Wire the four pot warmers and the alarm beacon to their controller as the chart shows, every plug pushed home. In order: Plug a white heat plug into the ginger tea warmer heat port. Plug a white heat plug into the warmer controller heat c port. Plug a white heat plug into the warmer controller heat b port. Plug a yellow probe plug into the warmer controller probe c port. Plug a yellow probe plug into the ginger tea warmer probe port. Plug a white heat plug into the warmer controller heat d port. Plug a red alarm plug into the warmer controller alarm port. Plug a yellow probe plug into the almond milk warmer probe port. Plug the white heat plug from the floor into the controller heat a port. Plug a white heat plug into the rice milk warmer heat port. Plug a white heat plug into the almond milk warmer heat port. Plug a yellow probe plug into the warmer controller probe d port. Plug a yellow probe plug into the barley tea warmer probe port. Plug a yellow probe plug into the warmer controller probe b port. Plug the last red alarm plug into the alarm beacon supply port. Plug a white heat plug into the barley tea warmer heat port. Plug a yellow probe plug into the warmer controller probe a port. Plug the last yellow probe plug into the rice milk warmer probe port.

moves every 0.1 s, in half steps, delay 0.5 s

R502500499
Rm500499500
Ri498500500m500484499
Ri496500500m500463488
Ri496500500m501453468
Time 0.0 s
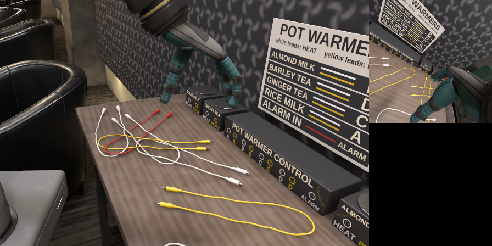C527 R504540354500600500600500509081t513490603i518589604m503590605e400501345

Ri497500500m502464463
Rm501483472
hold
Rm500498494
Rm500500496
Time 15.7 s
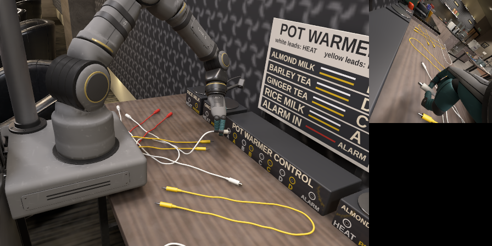C527 R523602451510599500500500400001t515528590i516546592m506538553e468506440

R439532608502462501500
R458534575502470501500e488532530
R476532544502478501500
R491522518
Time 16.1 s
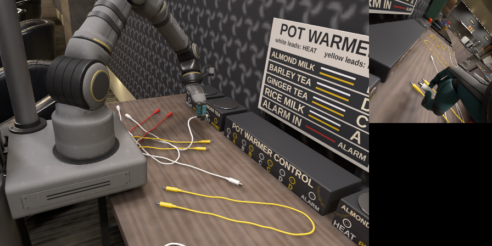C527 R511603471510599502523499403001t515528590i516546592m506538553e460509446

hold
hold
hold
hold
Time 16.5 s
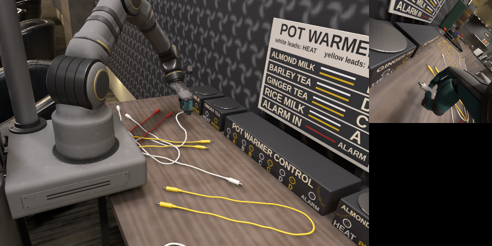C527 R502609487509599504542500409001t514528590i516546592m506538553e457515452

hold
R516506504
R530512511500504500500
R548518520501508498500
R555520525501512498500
R555516525501512498500
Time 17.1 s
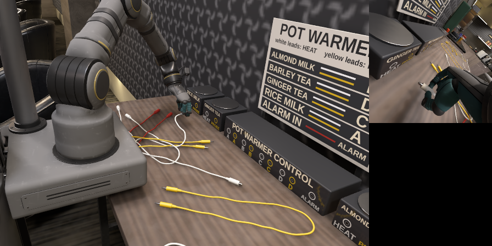C527 R502610488509599505544500410001t514528590i516546592m506538553e457516453

R546510521501508498500
R533504514
R523500507
R513498504
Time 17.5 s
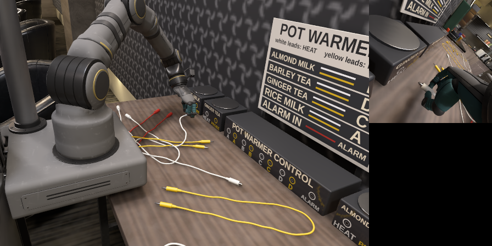C527 R510614492510599504539500408001t514528590i516546592m506538553e461523456

R508498502
R505498503
R505498503t504516491i503484489
R505500503
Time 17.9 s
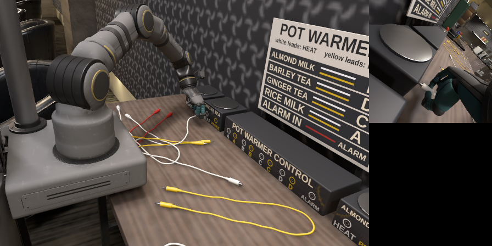C527 R516615495510599504537500407001t514528590i516546592m506538553e465530458

hold
hold
hold
R508498502
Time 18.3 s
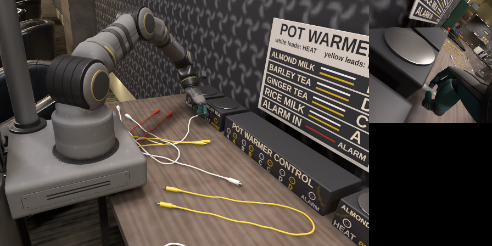C527 R517615496511599504537500407001t514528590i516546592m506538553e466531458

R513498506
R516498508
R518500509
R518498509
R518500509
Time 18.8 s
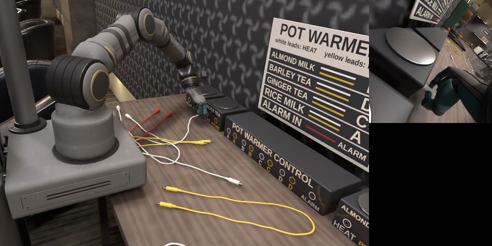C527 R517615496511599504537500407001t514528590i516546592m506538553e466531458

R513500506
hold
hold
hold
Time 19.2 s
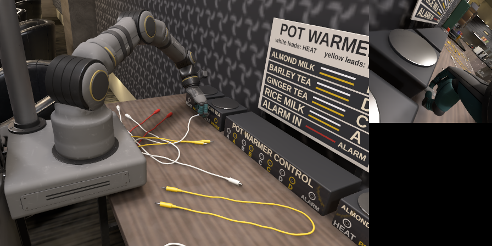C527 R519615497511599504537500407001t514529590i515547592m506538553e467533458

R505500503
R500500500500500500500t504512495i503487492
Rt501504499i501495498
Rt499500500i500501500
Rt499499500
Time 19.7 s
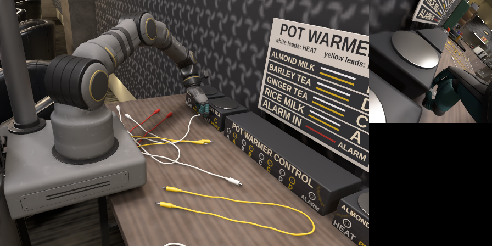C527 R519615497511599504537500407001t514529589i515547592m506538553e467534458

Rt500498499i500501499
Rt500497500i500501499
Rt500494500i499505499m500500501
Rt500496500i499506499m500499505
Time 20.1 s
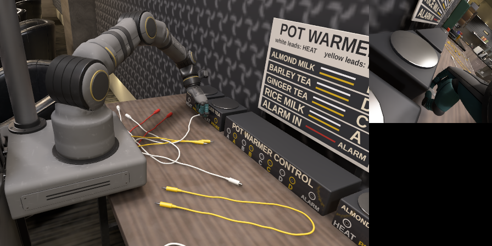C527 R519615497511599504536500407002t514528590i515548592m506538553e467533458

Rt501499501m500500505
Ri500502500m500500505
R501496498m500500505
R499484497i500499500
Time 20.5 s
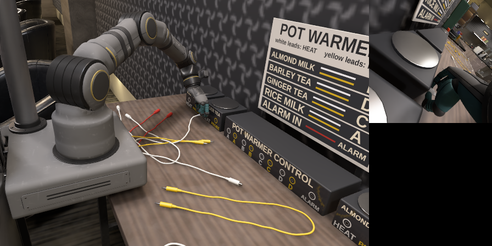C527 R519615497511599504536500407006t513526590i515550592m506538553e467533458

R496470496t500499500i500501500
R490456493i500501500
R486448488500502500500
R479452474500510500500
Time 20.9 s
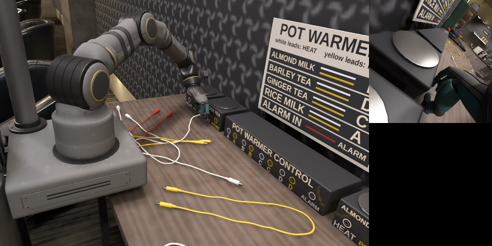C527 R519615497511599504537500407010t514524591i515556591m506537560e467533458

R478462454500520500500
R486470417499534502500
R496476386499544502500
R508482363499548502500
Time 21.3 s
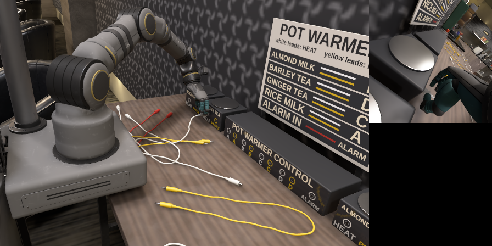C527 R518609497511599504537500407011t514523591i515556591m506537562e465528457

R515488358499550502500
R521494354499550502500
R527500357499550502500
R528508358500548500500e533476456
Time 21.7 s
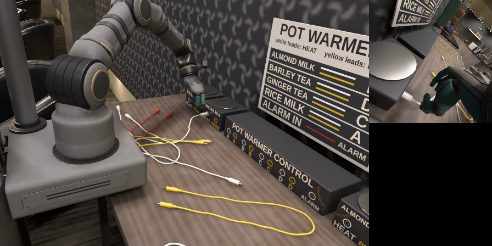C527 R514602486511599502522500403011t514523591i515556591m506537562e463517451

R531514361500548500500
R529524369499548502500
R528530385499548502500
R520534419497538501500
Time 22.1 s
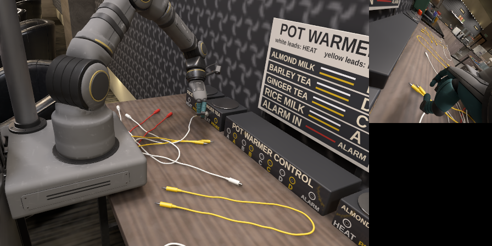C527 R518601457511599499487500401011t514523591i515556591m506537562e466507442

R513532451498528499500
R505520480
hold
hold
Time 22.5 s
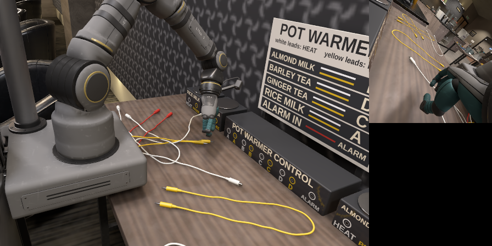C527 R523605433509599496457500410011t514523591i515556591m506537562e474506436

hold
B499496500
R501500498 B495484500
B491470500
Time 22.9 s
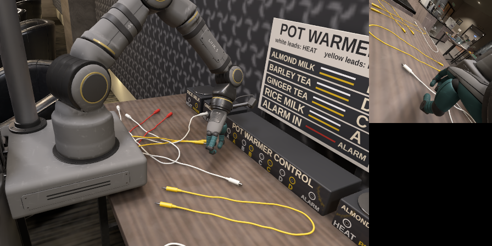C527 R524609427509599494446500416011t514523591i515556591m506537562e478509436

B488461500
B489461500
B492471500
B496487500
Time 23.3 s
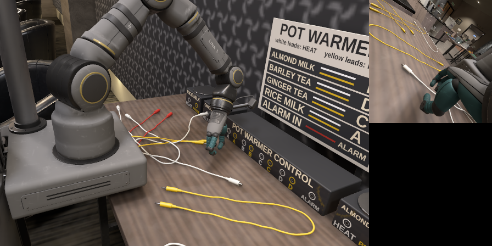C527 R525609423509599493447499415011t514523591i515556591m506537562e478509433

hold
hold
hold
hold
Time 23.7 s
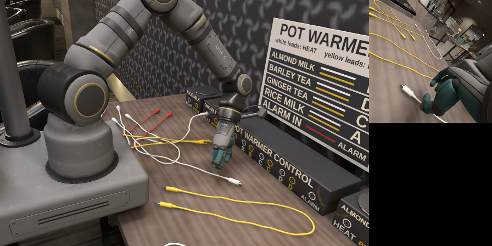C527 R528609407509599494447500415011t514523591i515556591m506537562e481509418

hold
hold
R513512500
R525524499500502500500
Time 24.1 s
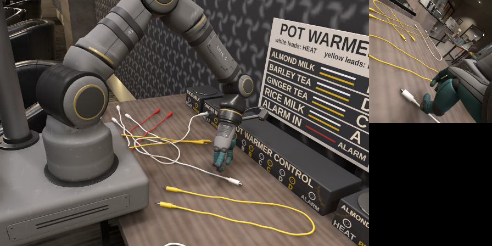C527 R528609408509599494447500415011t514523591i515556591m506537562e481509417

R532540498502504501500
R530548499
R519546498
R509536500
R503522499
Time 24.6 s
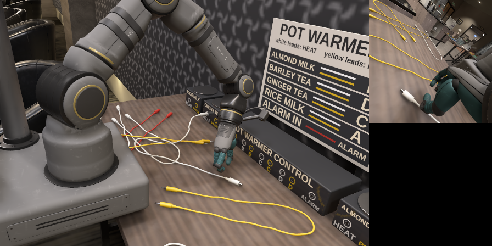C527 R530611408509599494446500416011t514523591i515556591m506537562e483511418

R501514498
hold
hold
hold
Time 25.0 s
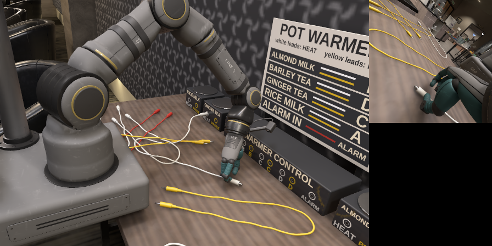C527 R534619408508599494445500416011t514523591i515556591m506537562e488518420

Rt501505500i501495500
hold
Ri500495500
Rt500502500i500495500
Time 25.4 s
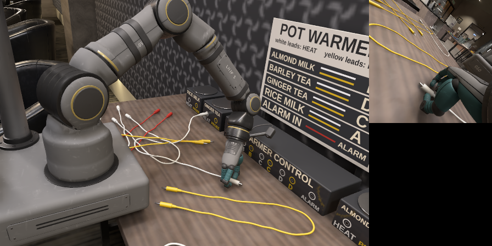C527 R534621407509599494445500416011t514523591i515556591m506537562e488519420

Ri500495500
Rt499497500i500497500
Rt500499499i500499499
Rt501503498i501498498m500500498
Rt501506497i501496497m500500497
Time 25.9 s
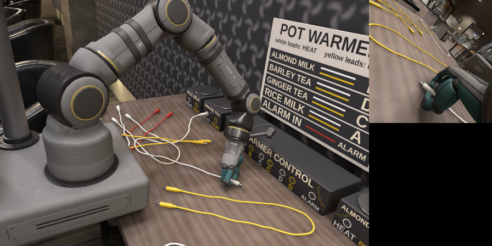C527 R534621407509599494445500416004t515528591i515551592m506537562e488519420

hold
Rt501506498i501495498m500500497
hold
Rm500500497
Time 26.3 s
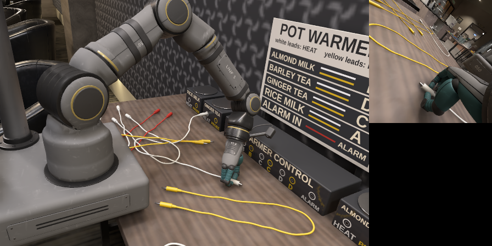C527 R534621407509599494445500416005t514526590i515549591m506537562e488519420

Ri500495498
Ri500494498m500500497
hold
hold
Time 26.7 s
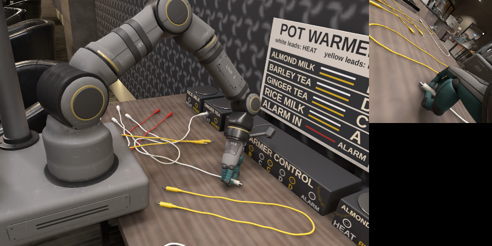C527 R534621407509599494445500416002t515528590i516548591m506537558e488519420

Rt500506498m500501498
R500496500t501510496i502491495m500501499
R500488500t502515492i503486491
R501472498t502516491i503485490
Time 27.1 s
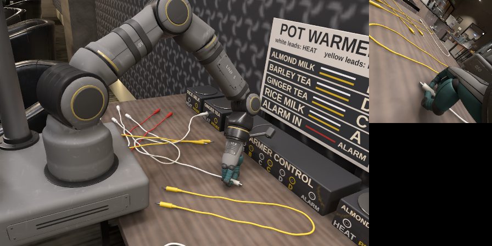C527 R534621407509599494445500416002t515528590i515548591m506537554e488519420

R501452498500496500500t502516491i503484490
R501442503500480500500
R502444510500456500500m500500499
R504458518500436500500
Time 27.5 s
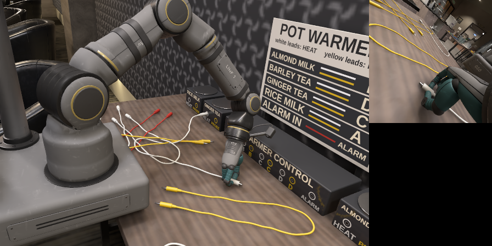C527 R534620408509599494445500416001t515529590i516548592m506538553e488519420

R505472522499428502500
R507486526499426502500
R507496530500426500500
R509502531500426500500
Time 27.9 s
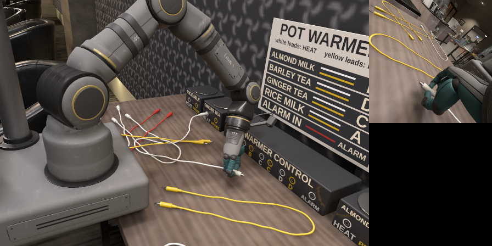C527 R534611408510599496456501410001t515529590i515547592m506538553e483512418

R507508530501428498500
R507512526500440500500
R503514517500456500500
R503512508500474500500
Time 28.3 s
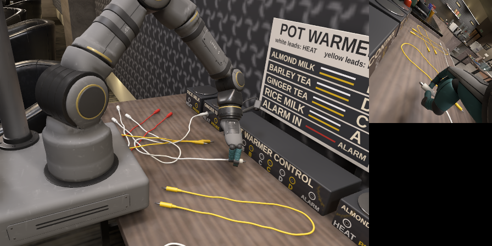C527 R535608414510600501508500400001t515529590i515547592m506538552e476506418

hold
hold
hold
R515506505
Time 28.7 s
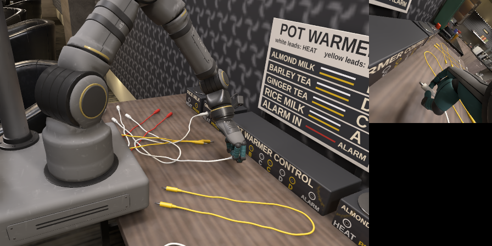C527 R536609418509600504540500408001t515529590i515547592m506538552e472504418

R531512513
R551518523501500498500
R559520529e540538513
R556516526
R547510521
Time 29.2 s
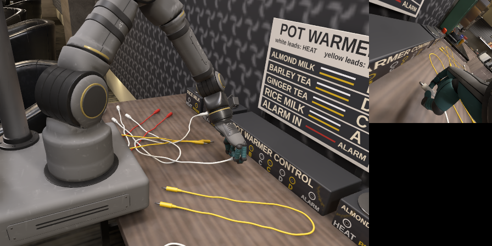C527 R537611419509599505545500411001t515529590i515547592m506538552e472505419

R533504514
R521500511
R513498506
R509498504
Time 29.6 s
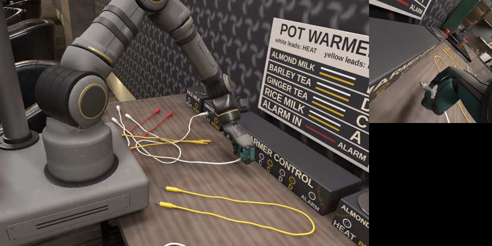C527 R545614423509599504545500411001t515529590i515547592m506538552e478511421

R505500503
R507500504
hold
hold
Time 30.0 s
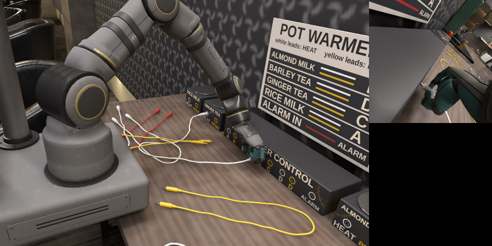C527 R551615426510599505545500411001t515529590i515547592m506538552e481514422

hold
hold
hold
R506500505
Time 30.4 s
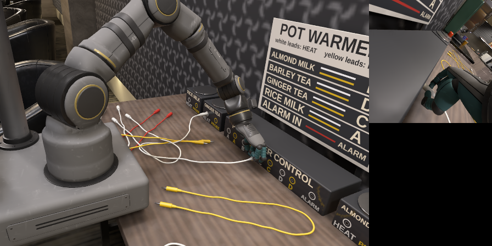C527 R552615427510599505545500411001t515529590i515547592m506538552e482515422

R511500510
R514500512
R516500512t503516492i504484489
R516498512
R515498514
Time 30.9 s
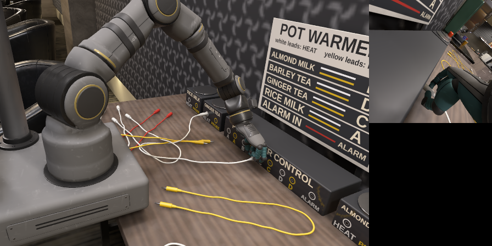C527 R552615427510599505545500411001t515529590i515547592m506538552e482515422

R513500511500500500500
hold
hold
hold
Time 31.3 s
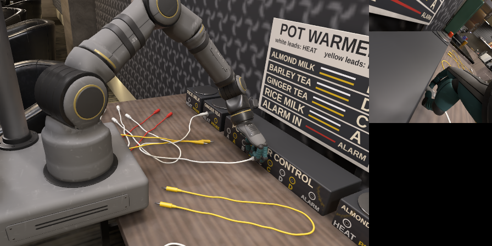C527 R553615427510599504544500410001t514529590i515547592m506538552e483516422

R503500508
R497500505t503512494i503487491
Rt501504498i501495497
Rt499499500i500499500
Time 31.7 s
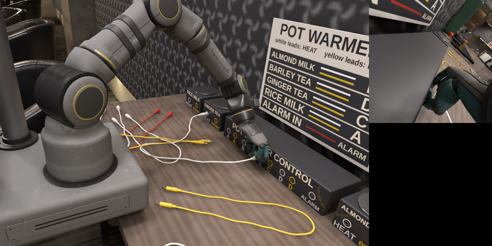C527 R554614428510599504544499410001t514530590i515548592m506538552e483516423

R500502504t499498500i500501500
Rt499497500i500501500
Rt500497500i500501499
Rt500495501i500505499m500500502
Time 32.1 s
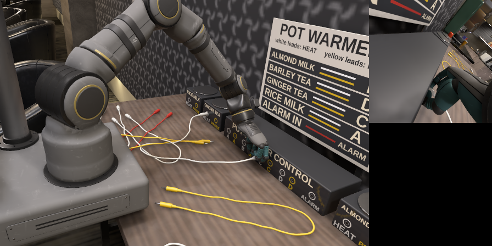C527 R553614428510599505544500410001t515530590i515548592m506538552e482516422

Rt500497500m500499505
Ri500504499
Rt501500500i500501500m500500505
R501496498i500499500m500500505
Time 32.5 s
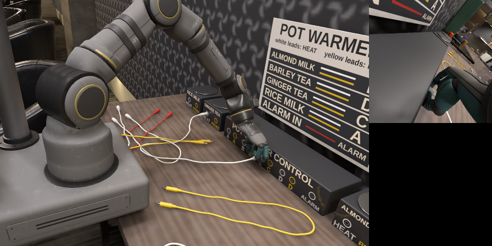C527 R553615428510599505544500410006t514527590i515552592m506538552e482516423

R499484497
R497470496t500498500i500501500m499499503
R489456495
R484450492500498500500
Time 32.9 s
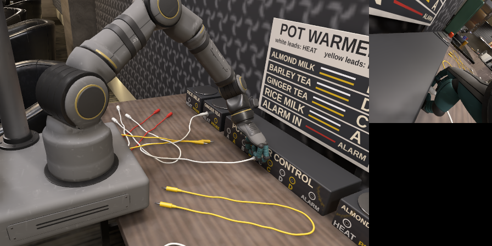C527 R553615428510599505544500410010t514524590i515556592m506537558e482516423

R473456496500488500500
R462468501500478500500
R438478516500462500500
R419480533499452502500
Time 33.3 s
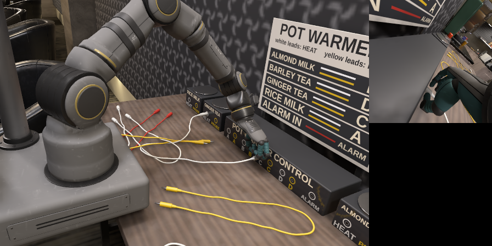C527 R553610428510599505544500410010t514523590i515556592m505536562e481513421

R403484550499446502500
R400486557499446502500
R402492563500446500500
R403494565502446501500
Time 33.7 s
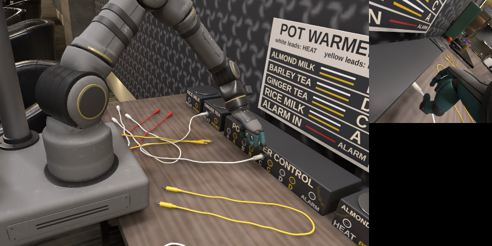C527 R545603429510599506556500417011t514523590i515557592m505536562e473505418

R403496570501446503500
R402498572499448502500
R404500573500448500500
R405502573500448500500
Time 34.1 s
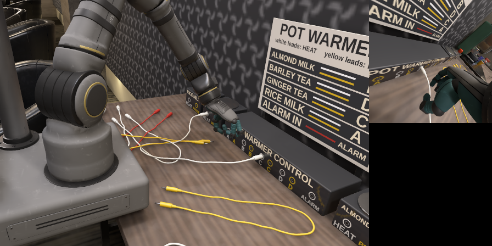C527 R527601439507599509581499441011t514522590i515557592m505536562e461497413

R408502573501448503500
R408504573501448503500
R408508573502446501500
R410510573500446500500
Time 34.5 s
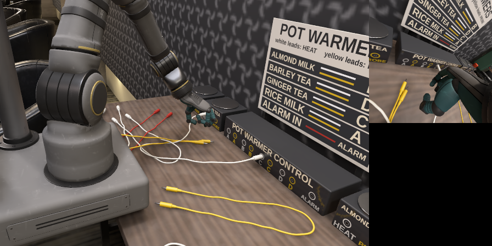C527 R506600454503599510597499476011t514522590i515557592m505536562e454494410

R412514574500444500500
R415516572500444500500
R421522564501444503500
R435526555501446503500
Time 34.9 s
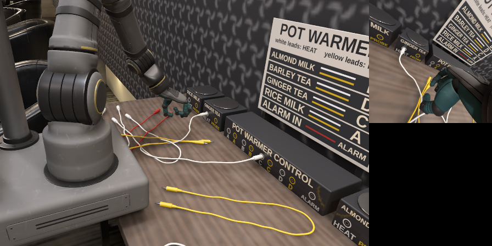C527 R491601466500599511600500506011t514522590i515557592m505536562e449494410

R457526537502458501500
R479522519502470501500
R495512506
hold
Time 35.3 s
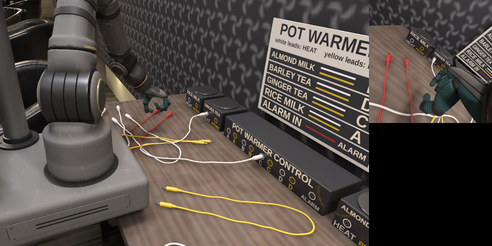C527 R473605481495599509589500545011t514522590i515557592m505536562e446496415

hold
R503498499500500500500
hold
hold
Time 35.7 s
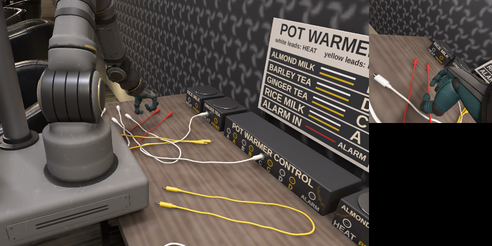C527 R468609485494599509580500560011t514522590i515557592m505536562e445498418

R501500498 B499501500
B492505499
B479512498
B467519498
